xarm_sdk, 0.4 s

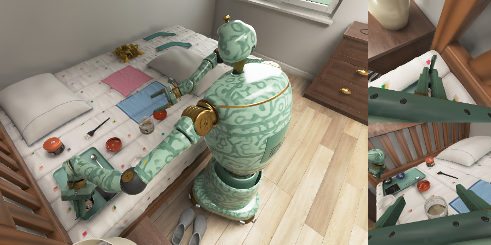R 502 213 211, 36 88 -32, 93 -38 0, 110. L 265 771 87, -53 41 -74, 61 79 0, 7. Base. Camera -158 587 923, 48 -44 -76, -65 -76 2
right.set_servo_cartesian([502.2, 212.8, 211.0, -179.5, -71.5, 67.5])
right.set_gripper_position(849)
left.set_servo_cartesian([265.0, 771.5, 87.3, 179.9, -42.0, 142.7])
left.set_gripper_position(52)
base.move(0.0, 0.0, 0.0)

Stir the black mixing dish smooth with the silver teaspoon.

right.set_servo_cartesian([502.3, 212.7, 211.0, -179.5, -71.6, 67.5])
left.set_servo_cartesian([265.4, 778.5, 95.7, 180.4, -49.7, 136.9])
left.set_gripper_position(0)
